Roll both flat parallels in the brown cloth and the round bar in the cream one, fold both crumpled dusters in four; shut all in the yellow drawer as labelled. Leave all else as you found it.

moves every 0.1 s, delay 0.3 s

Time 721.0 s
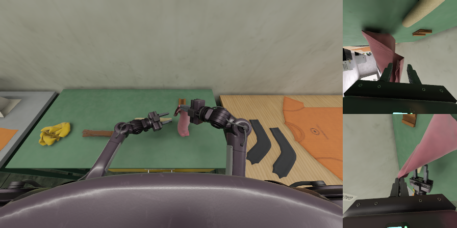C556 R515620347437547562501580440002e554623237 L499654352585524547458477588040e427620248 E500556

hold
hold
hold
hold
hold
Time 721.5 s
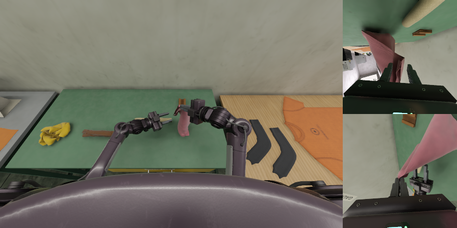C556 R515620347437547562501580440002e554623237 L499654352585524547458476588040e427620247 E500556

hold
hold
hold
L506501502
L511502505
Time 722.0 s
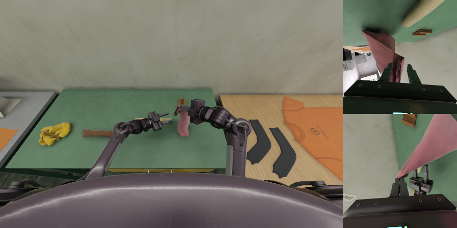C556 R515620347437547562501580440002e554623237 L499654352585524547458477588040e427620247 E500556

L514503506
L514503505
L514502505
L513503505
L513502505
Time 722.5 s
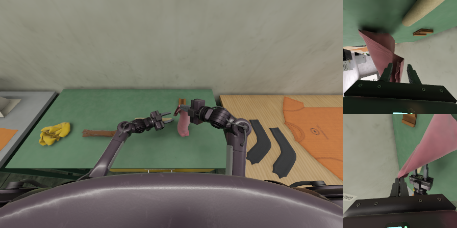C556 R515620347437547562501580440002e554623237 L504655354585524547458477588040e430620251 E500556

L512503504
L507502502
hold
L500499499
hold
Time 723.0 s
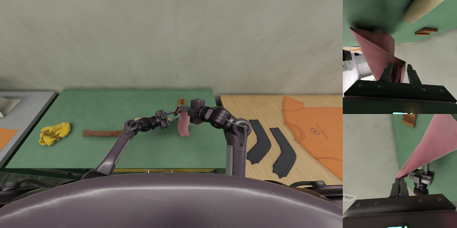C556 R515620347437547562501580440002e554623237 L511657358585524547459476588040e434620255 E500556

hold
hold
L500499499
hold
hold
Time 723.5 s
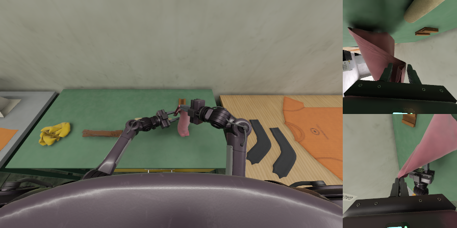C556 R515620347437547562501580440002e554623237 L511657358585524547458476588040e434620255 E500556

hold
hold
hold
hold
hold
hold
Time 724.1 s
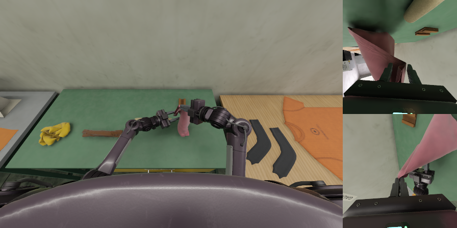C556 R515620347437547562501580440002e554623237 L511657358585524547458476588040e434620255 E500556

hold
hold
hold
hold
hold
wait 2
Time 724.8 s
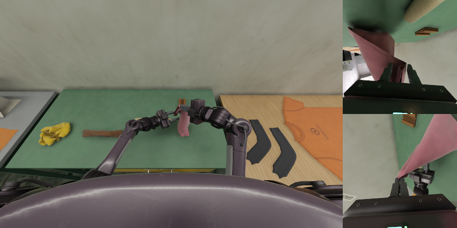C556 R515620347437547562501580440002e554623237 L511657358585524547458477588040e434620255 E500556

L500499499500500500493
hold
hold
hold
L500499499501500500497
hold
